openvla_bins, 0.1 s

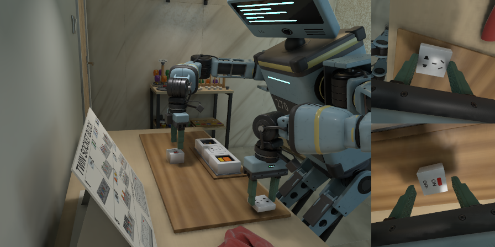R -32 71 1097, -3 96 28, 35 27 -90, 66. L 210 206 800, -4 96 28, -95 6 -32, 54. Base. Camera 460, 3 -96 -28

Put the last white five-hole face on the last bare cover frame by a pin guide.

127 129 128 128 128 128 154 127 118 130 127 151 135 112 128 128 128
